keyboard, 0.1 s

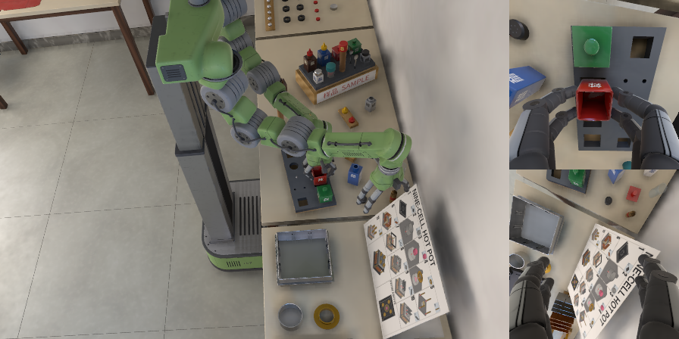R 253 1279 766, 0 100 0, 89 0 46, 126, tips 18 -74 147, 18 74 147, -18 74 147, -18 -74 147. L 78 1530 1033, 0 100 0, -99 0 -14, 44, tips 18 30 146, 18 -30 146, -18 -30 146, -18 30 146. Base. Camera 1612, -9 82 57, 99 11 0

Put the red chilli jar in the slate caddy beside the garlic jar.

L> d1 f1 x15
